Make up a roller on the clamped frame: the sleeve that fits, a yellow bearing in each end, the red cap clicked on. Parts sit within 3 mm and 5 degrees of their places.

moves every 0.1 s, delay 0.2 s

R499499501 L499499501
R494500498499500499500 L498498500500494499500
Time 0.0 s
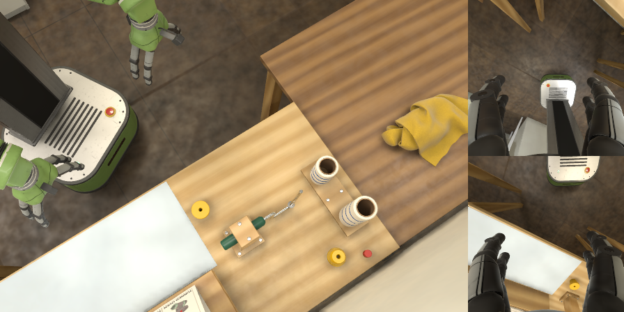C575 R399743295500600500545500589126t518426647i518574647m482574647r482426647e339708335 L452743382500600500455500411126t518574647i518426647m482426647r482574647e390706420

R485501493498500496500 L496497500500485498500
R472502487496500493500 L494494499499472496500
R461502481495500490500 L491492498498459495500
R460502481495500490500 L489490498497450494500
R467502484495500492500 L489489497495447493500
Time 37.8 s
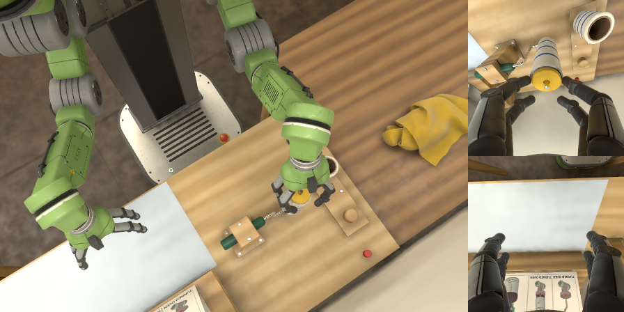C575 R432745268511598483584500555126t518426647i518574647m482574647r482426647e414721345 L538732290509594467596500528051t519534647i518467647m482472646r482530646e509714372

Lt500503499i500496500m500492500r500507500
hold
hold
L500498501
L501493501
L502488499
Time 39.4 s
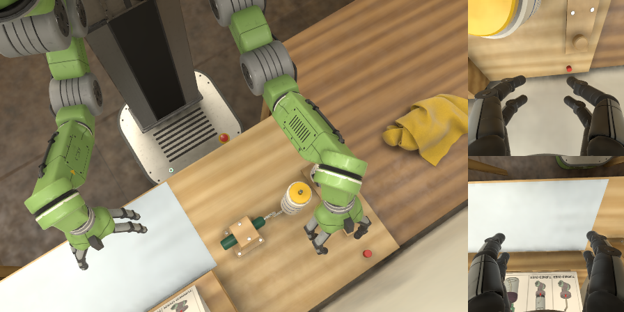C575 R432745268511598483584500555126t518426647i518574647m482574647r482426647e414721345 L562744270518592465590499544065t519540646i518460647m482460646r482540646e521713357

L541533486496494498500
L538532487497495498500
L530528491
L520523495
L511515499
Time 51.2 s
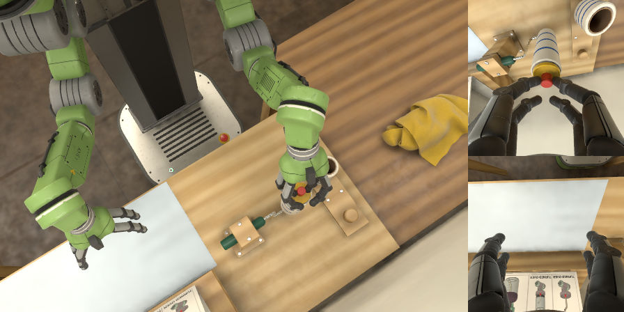C575 R432745268511598483584500555126t518426647i518574647m482574647r482426647e414722345 L538728290513589457596500528014t519516646i518486646m482490644r482510644e508718375

Li500512496
L500495501
hold
Lt499493497i500509496m500500501r500499500
Lt499495498i500507497m500498501r500502501
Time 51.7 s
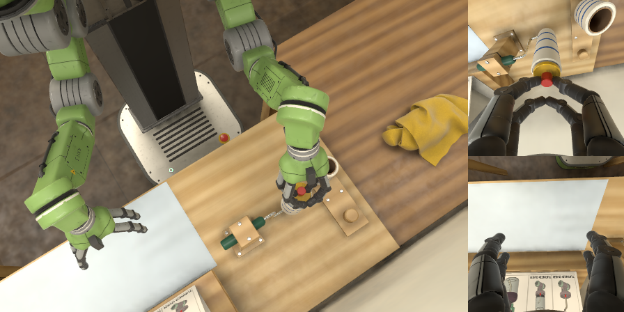C575 R433745268511598483584500555126t518426647i518574647m482574647r482426647e414722345 L538727290513589457596500528014t519516647i518486646m482493643r482507643e508718375

Lt499496498i500505498m500496501r500504501
Lt500497499i500504499m500495502r500505502
Lt500498499i500502499m500498500r500502500
Lt500499500i500501500m500502499r500497499
Lt500501500i500499500m500502499r500498499
Lt500501500i500499500m500501500
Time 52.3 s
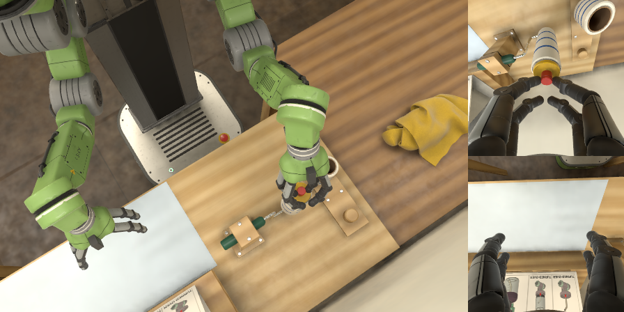C575 R432745268511598483584500555126t518426647i518574647m482574647r482426647e414722345 L538726290513589456596500528017t519517647i518484647m482490644r482509644e508718375

Lt500502500i500498500m500498500r500502500
Lt500503500i500497500m500497500r500503500
Lt500508500i500492500m500488502r500512502
Lt500513499i500487499m500482502r500519502
Lt500516499i500483499m500478502r500523502
Lt500513500i500485500m500481501r500519501
hold
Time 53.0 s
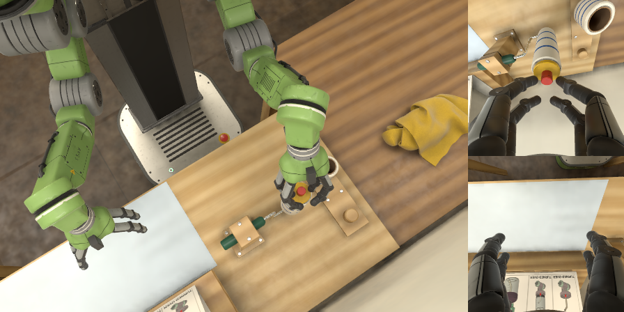C575 R432745268511598483584500555126t518426647i518574647m482574647r482426647e414722345 L538726290513589457596500528037t519528646i518475647m482478646r482522646e508718375

Lr500506500
hold
hold
L499494502
L499485504
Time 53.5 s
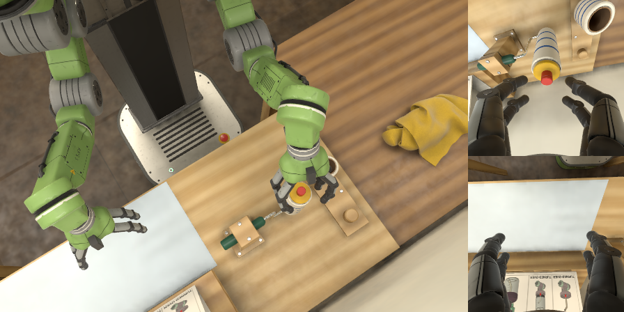C575 R432745268511598483584500555126t518426647i518574647m482574647r482426647e414722345 L538727290513589457596500528060t519538647i518463647m482463646r482537646e508718375

L497475511
L494469523
L492471530
L492476531
L495483524
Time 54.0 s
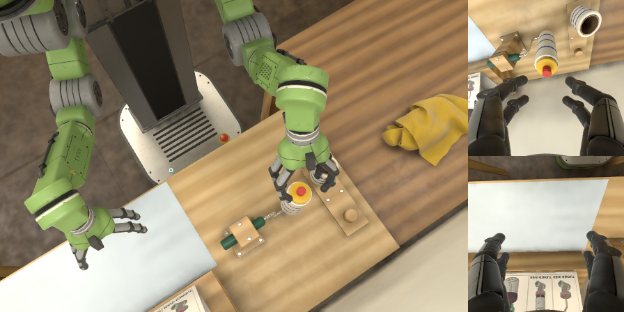C575 R432745268511598483584500555126t518426647i518574647m482574647r482426647e414722345 L536715298513589456596500528060t519538647i518462647m482463646r482537646e507712378

L497490515
L499496507
hold
hold
L499499502
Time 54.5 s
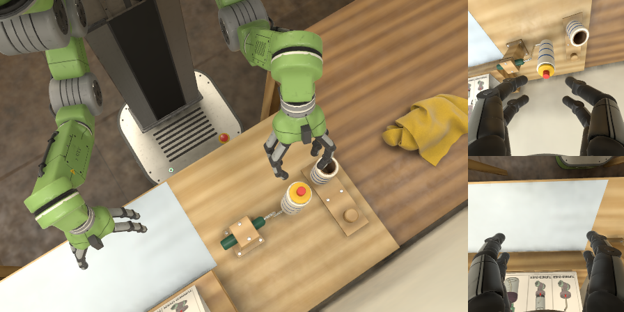C575 R432745268511598483584500555126t518426647i518574647m482574647r482426647e414722344 L534710305513589456596500528060t519538647i518462647m482463646r482537646e506709382

hold
hold
hold
hold
hold
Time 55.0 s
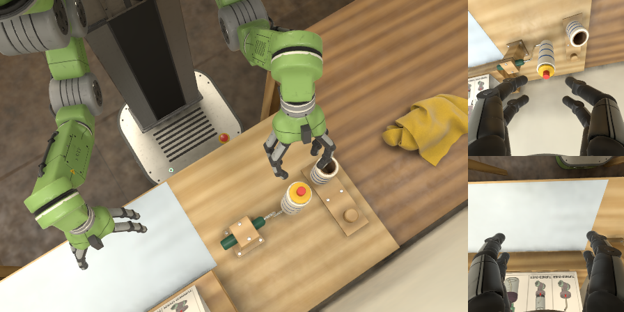C575 R432745268511598483584500555126t518426647i518574647m482574647r482426647e414722345 L534710305513589457596500528060t519538647i518462647m482463646r482537646e506709382

hold
hold
hold
hold
hold
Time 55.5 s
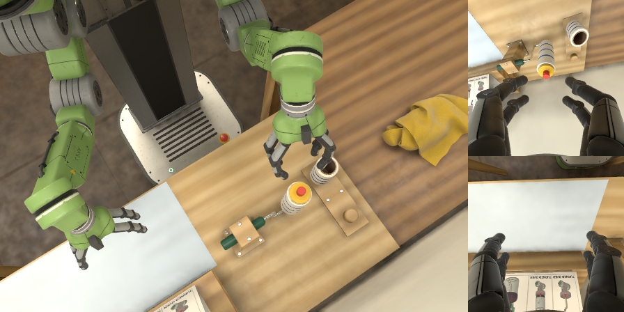C575 R432745268511598483584500555126t518426647i518574647m482574647r482426647e414722345 L534710305513589457596500528060t519538647i518462647m482463646r482537646e506709382

hold
hold
hold
hold
hold
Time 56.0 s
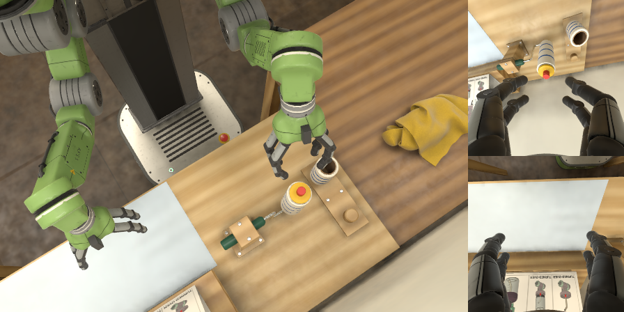C575 R432745268511598483584500555126t518426647i518574647m482574647r482426647e414722345 L534710305513589457596500528060t519538647i518462647m482463646r482537646e506709382

done
